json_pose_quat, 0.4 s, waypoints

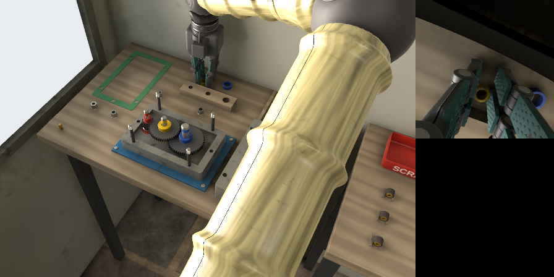R 875 -137 21, 0 0 -100, -14 -99 0, 18. Camera 116 -295 707, 62 12 -77, 20 -98 0
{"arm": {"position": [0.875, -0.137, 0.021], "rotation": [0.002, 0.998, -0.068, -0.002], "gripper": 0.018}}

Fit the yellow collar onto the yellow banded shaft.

{"arm": {"position": [0.755, -0.114, 0.112], "rotation": [0.004, 0.994, -0.105, -0.002], "gripper": 0.000}}
